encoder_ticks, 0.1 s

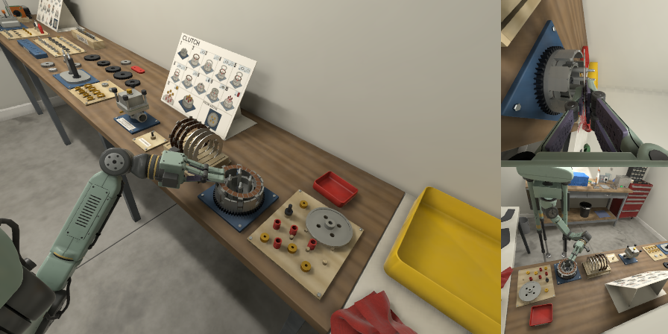R joints -116 28 73 128 87 72 -49, 644 149 85, 79 -58 -20, 16 -12 98, 2. Torso joints 618. Base. Camera 378 -246 547, 52 54 -66, 76 -64 8
733,2370,2883,3502,3032,2872,1489,2,618,0,0,2048

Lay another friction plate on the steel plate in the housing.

724,2361,2892,3499,3037,2877,1499,0,618,0,0,2048
